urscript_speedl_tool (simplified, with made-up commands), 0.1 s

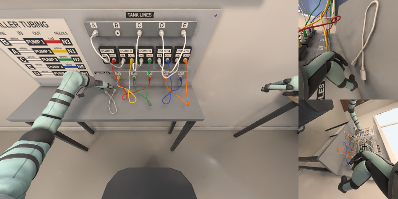R 404 235 225, 12 88 46, -97 -1 26, 26, tips 13 13 91, 13 66 91, 5 37 62. L -282 465 486, -7 85 53, -99 0 -12, 19, tips 14 -17 91, 14 -61 92, 5 -37 62. Base. Head 0 43. Camera 1367, 0 77 64, 100 0 0

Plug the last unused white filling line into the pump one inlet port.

right: speedl(in_tool([0.000, 0.000, 0.000, 0.00, 0.00, 0.00]), a=5)
right: rq_move(174)
right: set_thumb([0.000, 0.000, 0.000])
right: set_index([0.000, 0.000, 0.000])
right: set_middle([0.000, 0.000, 0.000])
left: speedl(in_tool([0.002, -0.053, 0.014, 0.45, -0.03, 0.23]), a=5)
left: rq_move(201)
left: set_thumb([0.000, 0.000, 0.000])
left: set_index([0.000, 0.000, 0.000])
left: set_middle([0.000, 0.000, 0.000])
set_base([0.000, 0.000, 0.00])
set_head([0.00, 0.00])
